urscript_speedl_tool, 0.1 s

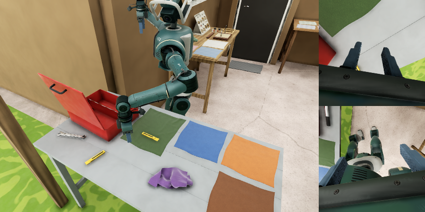R -130 363 1400, 0 100 0, 5 0 100, 110. L -171 692 661, -1 100 1, 23 1 -97, 43. Base. Camera 833, -1 60 80, 100 2 0

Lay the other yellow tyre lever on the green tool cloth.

speedl(in_tool([0.000, 0.000, 0.000, 0.00, 0.00, 0.00]), a=5) # right
rq_move(0) # right
speedl(in_tool([-0.152, 0.051, -0.049, 0.02, -0.02, -0.69]), a=5) # left
rq_move(156) # left
set_base([0.000, 0.000, 0.00])
